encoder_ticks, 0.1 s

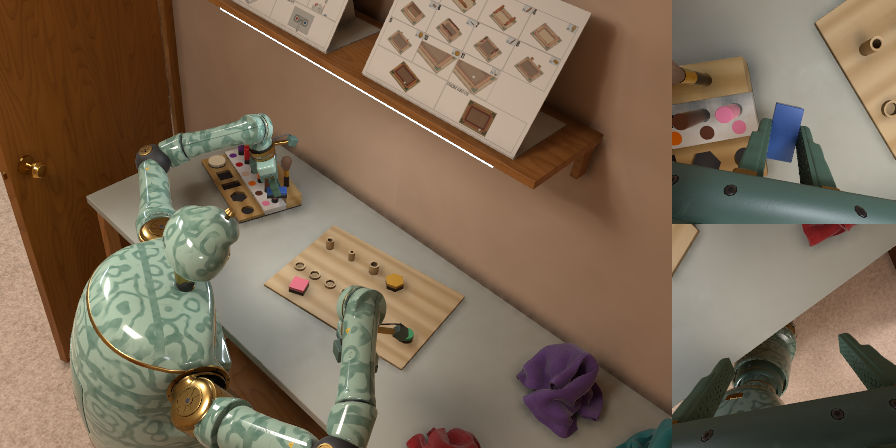R joints 136 54 -91 118 -108 129 -159, 417 -232 199, 0 0 -100, 0 -100 0, 110. L joints 102 90 -67 108 134 -115 -137, 454 481 130, 25 -7 -97, -23 -97 0, 27. Torso joints 206. Base. Camera 25 -1054 1413, 28 70 -66, 94 -33 5
3594,2666,1017,3393,822,3513,237,110,3204,3075,1287,3276,3570,734,494,27,206,0,0,2048

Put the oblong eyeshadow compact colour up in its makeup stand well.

3594,2666,1016,3393,821,3514,237,110,3193,3135,1298,3230,3568,723,473,0,206,0,0,2048
